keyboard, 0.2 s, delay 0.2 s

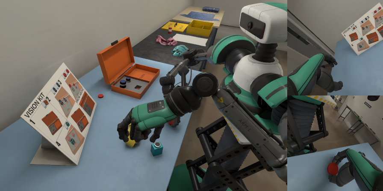R 198 683 749, 0 100 0, 29 0 -96, 36, tips 15 19 124, 24 70 125, 6 70 125, -10 42 56, -22 41 51. L 13 378 348, -14 99 -1, 99 14 4, 56, tips 15 -11 124, 24 -82 125, 6 -83 125, -10 -40 66, -21 -39 60. Base. Camera 1555, 4 57 82, 100 -6 0

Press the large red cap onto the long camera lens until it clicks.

R> a21 r15 w26 e8 x15 L> x1
